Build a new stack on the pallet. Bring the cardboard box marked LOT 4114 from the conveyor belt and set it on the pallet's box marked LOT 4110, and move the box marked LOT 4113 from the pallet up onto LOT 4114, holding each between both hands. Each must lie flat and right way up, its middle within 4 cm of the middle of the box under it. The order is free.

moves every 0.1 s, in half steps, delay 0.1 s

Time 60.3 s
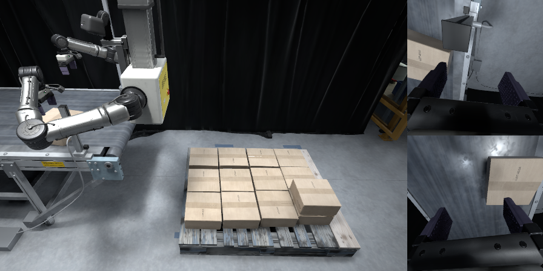C537 R279639603500600500500500400094e335627652 L299647497500600500500500400094e330636430

hold
B500500494
B500500480
B500500462
B500500446
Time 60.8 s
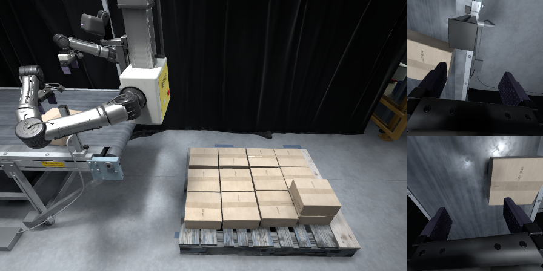C537 R282639607500600500496500400094e337627654 L297647501500600500496500400094e328636432

B500500437
B500500437
B500500445
B500500459
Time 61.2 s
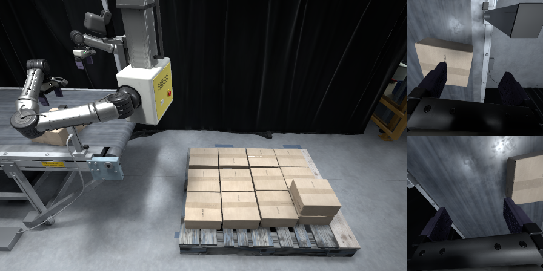C537 R296638631500600500479500402094e358627666 L293647523500600500479500402094e311636448

B500500478
hold
hold
hold
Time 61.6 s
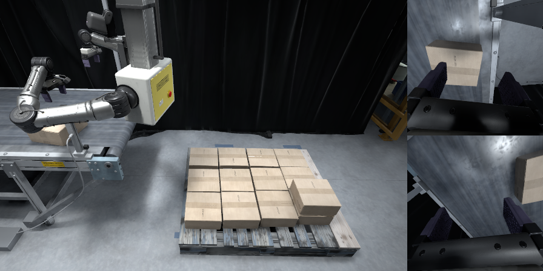C537 R301639637500600500474500403094e368627670 L292647530500600500474500404094e305636457

hold
hold
hold
hold
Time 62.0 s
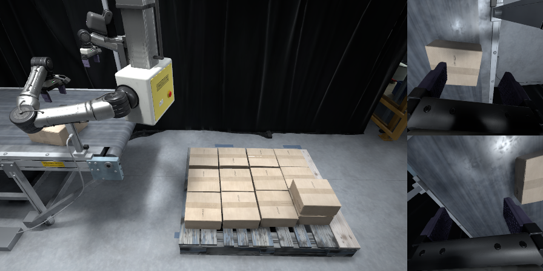C537 R301639637500600500474500403094e368627670 L293647530500600500474500403094e305636457

R487500490494504501466e497490498 L483500492505494497466e504490482
R474502482487510500500e490482490 L467500484511488493500e512482466
R461502472480518499500e481484482 L448502472517480491500e518476451
R452506467476522499500e475496477 L438504466521476489500e517472447
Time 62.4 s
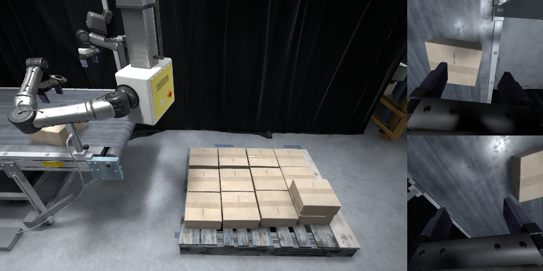C537 R298639635500600494470495405093e367625669 L288647528503600505479506402087e306634454

R450508466473522499500e471508475 L433506465524474489500e517480450
R450510466473522499500e471512475 L436508468526474487500
R455516467473524499500 L441514471526474487500
R456520468473524499500 L444516474526474487500
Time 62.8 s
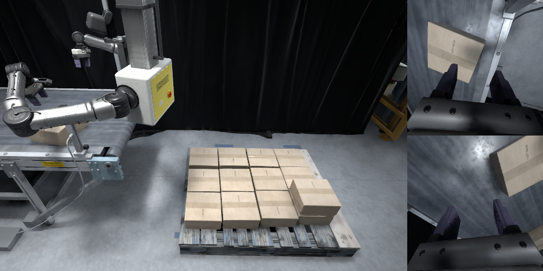C537 R288640628499597476455478414060e361626664 L275649521509597523499524403060e309631444

R458522472473522499500 L447518473523474487500
R458524472473522499500 L449518475523474487500
R461526475473524499500 L452522477523474487500
R464530474473524499500 L455524480526474487500
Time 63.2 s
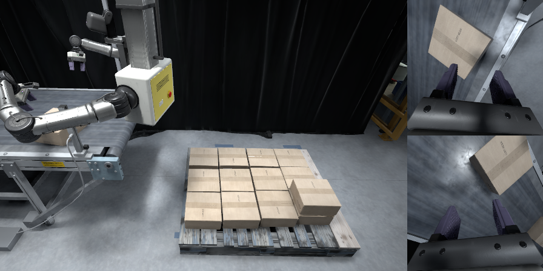C537 R279645622495591458441463428060e357630660 L264653516512590541519538410060e311636440

R467534477473522499500 L458528482526474487500
R469538478473522499500 L461532482524474489500
R472540480474524500500 L462534483523472487500
R474542482474524500500 L466534486523472487500
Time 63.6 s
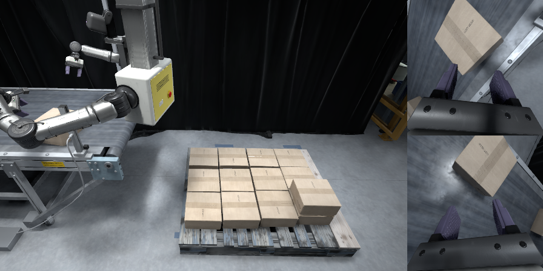C537 R272652617488581443430452447060e355638658 L255659512511580558539551423060e313642438

R477546484472524500500 L469538488524474486500
R477550484472522500500 L473540489526474487500
R480554487473522499500 L475544490524474489500
R481558488473522499500 L477548490524474489500
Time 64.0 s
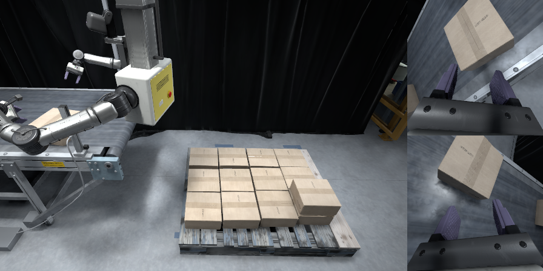C537 R267662614477569431423444469060e356648658 L249666509506568573557558442060e316649436

R485568490473524499500e520556501 L481558492523474487500
R486578492473524499500e524560499 L484568495524474486500
R489590494473524499500e525566494 L487580497524474486500
R491598495473522499500 L488586499524474489500
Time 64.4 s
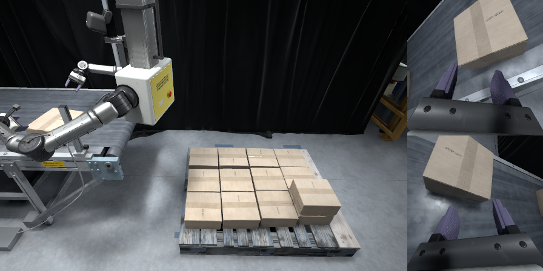C537 R264676612466555424419441494060e360659657 L245679508497555584572559463060e319657434

R492604494476520499500 L492590501521476489500
R493606492480518499500 L496594505519480489500
R496604486487512500500 L502600514511488493500
R496602479 L504600521
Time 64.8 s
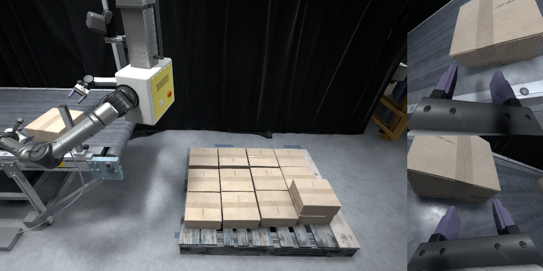C537 R263698610456543421419443514060e364674653 L244698508488543590580557484060e324669435

R494584472 L505584529
R494564469 L504564531
R494540472 L503540528
R495524478 L504524521
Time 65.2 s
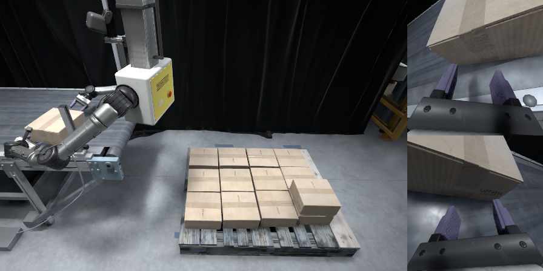C537 R262714605455542421420443515060e364682645 L245714514487542590581557485060e325678442

R497512488 L503512512
hold
hold
hold
R498500493 L501500508
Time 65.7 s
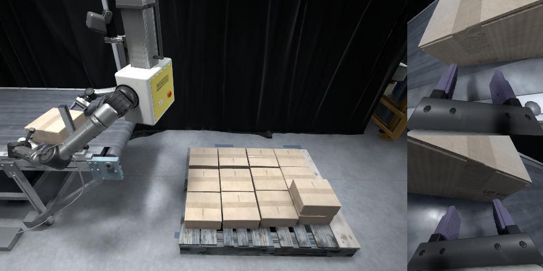C537 R261716602455542421420443515060e363684642 L245716516487542590581557485060e325680444

R495498478 L504500524
R493498464 L507500536
R494498459 L509500540
R494500462 L509500537
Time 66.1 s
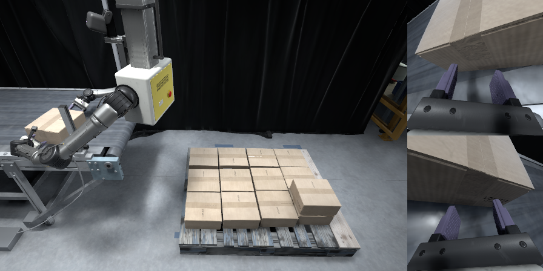C537 R260716598455542421419443515060e362684640 L246716521487542590581557485060e325681445

R495500468 L507500533
R494500475 L506500525
R495500481 L504500521
R495500478 L504500524
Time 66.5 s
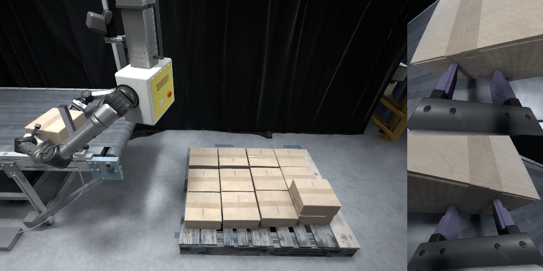C537 R260716593455542421419443515060e361684638 L247716526486543589581557485060e325681447

R494500475 L505500527502502501500
R495498473 L505498529
R494492472 L506494531
R494478472 L506480535
R494458472 L507458539
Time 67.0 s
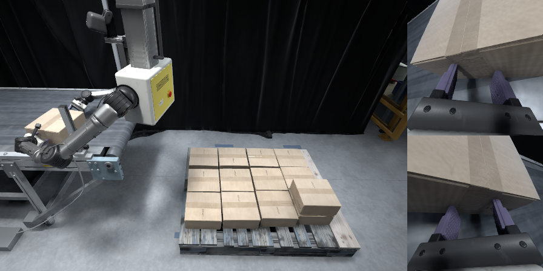C537 R260716592455543422419443515060e361684638 L247716526486543589581557485060e325681447

R491428473 L505430542
R490402474 L504404544
R491384475 L507388546
R494382475497496500500 L508384547503502500500
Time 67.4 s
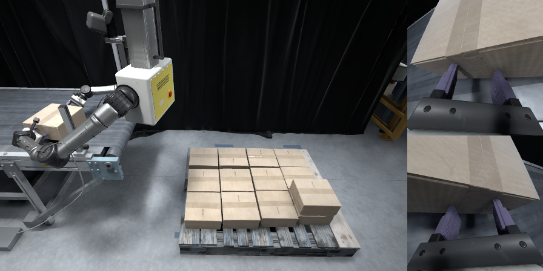C537 R260705594455544422419443515060e361680643 L248704528486543589581557485060e323677444

R496382476 L513384548503500500500
R496382476496494502500 L514384547
R496382479 L516382548504500501500
R496384479496494502500 L516384548
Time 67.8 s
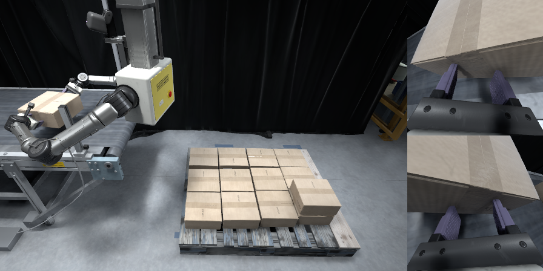C537 R260682597456544422419443514060e360671650 L249682530485544589581557486060e320667440

R498384480498494503500 L517386549504500501500
R498390483499492502500 L520390549504498501500
R498398483497492500500 L524396547503496500500
R498408483497492500500 L525406545502496501500
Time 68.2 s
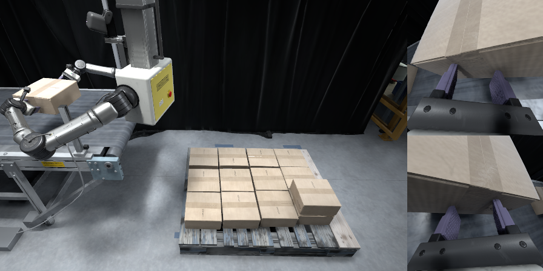C537 R261660600458544420419443512060e357661653 L251660533482543588581557488060e317658438

R501418483496490502500 L527418547502496501500
R500428484496490502500 L528428545503494502500
R501440486499488502500 L531440545504494501500
R501450483499488502500 L532450543504492501500
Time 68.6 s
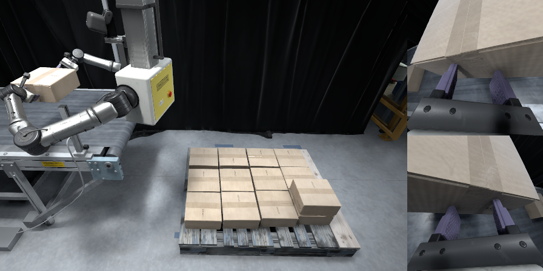C537 R262644604462543418418443508060e355653654 L255644537478544587582557492060e315650437

R501464483497488500500 L531464542502492501500
R501476480497488500500 L529474541502494501500
R500486477 L523484539502496501500
R500490472499492502500 L518490535503498502500
